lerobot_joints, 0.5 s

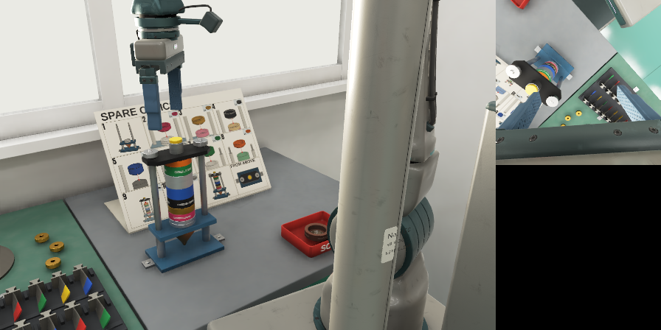R joints -27 -3 5 107 1 76 155, 371 198 346, 0 0 -100, -84 54 1, 110. Torso joints 466. Camera -319 378 541, 83 -40 -39, -44 -90 -1
{"j1.pos": -26.5, "j2.pos": -2.7, "j3.pos": 5.4, "j4.pos": 106.6, "j5.pos": 0.6, "j6.pos": 76.1, "j7.pos": 154.6, "grip.pos": 100, "t1.pos": 465.6}

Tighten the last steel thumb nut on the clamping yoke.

{"done": true}
